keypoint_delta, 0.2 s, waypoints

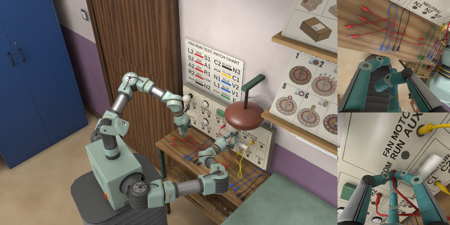R 286 1330 1403, 75 0 66, 0 100 0, 5, tips 0 -10 146, 9 5 146, -10 5 146. L 15 1320 1439, 26 97 1, 97 -26 0, 29, tips 0 -29 103, 17 -9 147, -17 -10 147. Base. Camera 1551, -4 63 78, 100 7 0

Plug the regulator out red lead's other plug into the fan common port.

R500500500501486500501513500t500522486i472484477m527485480 L501500502503500498494502499t500500500i500500500m500500500 B500500500
